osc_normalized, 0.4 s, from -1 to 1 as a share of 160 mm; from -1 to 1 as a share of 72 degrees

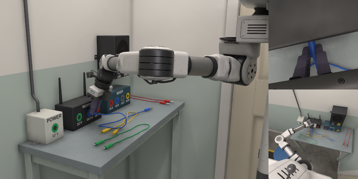R 787 98 60, 37 0 -93, 0 -100 0, 13. Base. Camera 130 992 398, 45 -87 -22, -89 -46 0

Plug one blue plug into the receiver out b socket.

[0.000, -0.005, 0.000, -0.003, 0.003, 0.000, 0.35, 0.000, 0.000, 0.000]
